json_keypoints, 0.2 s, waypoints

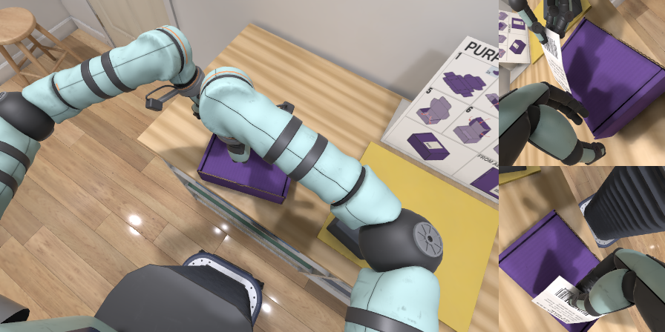R 494 45 982, 70 11 -71, -70 -12 -71, 0, tips 11 35 104, 14 42 105, 4 44 105. L 521 170 935, 4 27 -96, -22 94 26, 37, tips 13 -15 104, 17 -65 106, 4 -64 105. Base. Camera 269 -61 1440, 34 16 -93, 44 -90 1
{"right": {"points": [410.1, 32.0, 1066.6, 500.8, 45.9, 988.7, 486.9, 43.6, 974.6], "thumb": [10.9, 35.2, 104.0], "index": [14.4, 42.3, 105.0], "middle": [4.3, 44.0, 104.6]}, "left": {"points": [516.3, 136.7, 1050.4, 515.0, 196.2, 942.4, 527.5, 142.9, 927.7], "thumb": [12.9, -15.0, 104.4], "index": [17.5, -64.7, 105.8], "middle": [3.7, -63.7, 105.5]}, "base": [0.0, 0.0, 0.000]}

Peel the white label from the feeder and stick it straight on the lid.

{"right": {"points": [410.2, 30.1, 1066.5, 500.7, 45.1, 988.6, 486.8, 42.7, 974.5], "thumb": [18.3, 55.3, 94.9], "index": [16.9, 30.6, 98.9], "middle": [3.9, 39.5, 101.9]}, "left": {"points": [515.9, 137.4, 1050.5, 514.5, 196.5, 942.2, 527.1, 142.8, 927.8], "thumb": [13.0, -14.6, 104.6], "index": [17.5, -64.1, 105.8], "middle": [3.7, -64.0, 105.5]}, "base": [0.1, -0.9, 0.000]}
